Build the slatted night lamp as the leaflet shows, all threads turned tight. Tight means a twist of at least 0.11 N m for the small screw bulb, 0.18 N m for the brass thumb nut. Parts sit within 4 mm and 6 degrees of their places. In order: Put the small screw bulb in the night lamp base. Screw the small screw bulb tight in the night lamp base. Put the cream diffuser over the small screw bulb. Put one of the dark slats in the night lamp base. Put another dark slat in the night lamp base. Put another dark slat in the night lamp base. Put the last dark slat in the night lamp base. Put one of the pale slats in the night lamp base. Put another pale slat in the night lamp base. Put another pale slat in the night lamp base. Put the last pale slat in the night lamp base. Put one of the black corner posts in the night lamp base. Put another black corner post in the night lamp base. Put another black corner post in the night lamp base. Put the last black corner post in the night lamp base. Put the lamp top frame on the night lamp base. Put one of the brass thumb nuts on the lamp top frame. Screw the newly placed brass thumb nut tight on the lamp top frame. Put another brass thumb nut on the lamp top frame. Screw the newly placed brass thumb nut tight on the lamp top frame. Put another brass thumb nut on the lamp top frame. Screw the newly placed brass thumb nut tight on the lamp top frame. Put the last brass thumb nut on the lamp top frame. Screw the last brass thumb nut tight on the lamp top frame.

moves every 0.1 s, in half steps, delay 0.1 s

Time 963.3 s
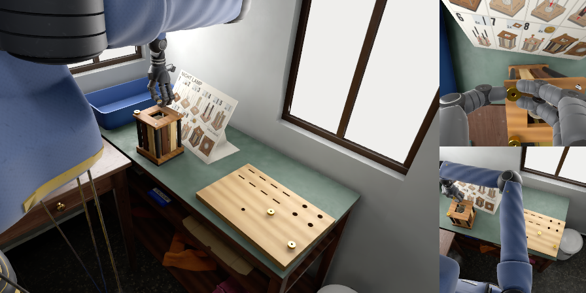C534 R445665568500600500562500422013t500480658i515515659m485516660e508543488

R496500499500564500500
R497500497500564500500
R498500499498566499500
R498502499498564499500
R498502499501566498500
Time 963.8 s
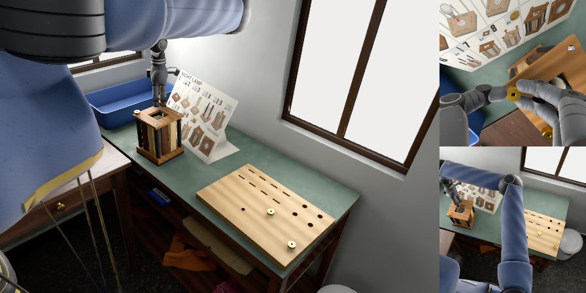C534 R445665568500600499505499400013t500480658i515515659m485516660e509550487

R498500499501564498500
R498500499498564499500
R496500499498566499500
R497502497500564500500
R497502497500564500500
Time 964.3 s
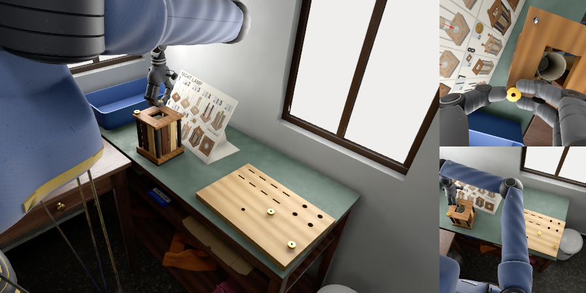C534 R445665568500600500446500416013t500480658i515515659m485516660e509556485

R497500497500564500500
R496500499498566499500
R496500499498566499500
R496500499501564498500
R497502497500564500500
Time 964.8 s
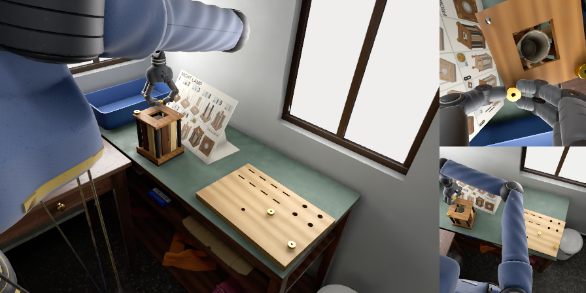C534 R445665568500600500405500468013t500480658i515515659m485516660e509563483

R496502499500564500500
R496500499498564499500
R496500499498564499500
R496502499500566500500
R496500499500566500500
